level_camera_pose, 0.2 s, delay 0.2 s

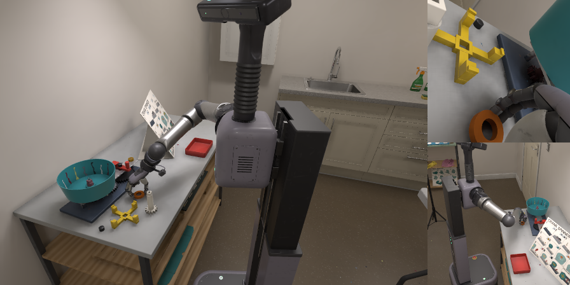R -297 670 776, 2 100 -1, -91 1 -41, 37, tips 13 14 104, 20 64 105, 5 64 105, -9 36 47. Base. Camera 688, 2 47 88, 100 -3 0
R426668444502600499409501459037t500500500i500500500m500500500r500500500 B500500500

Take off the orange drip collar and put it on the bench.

R426669444502600499409501459045t500495500i500504500m500505500
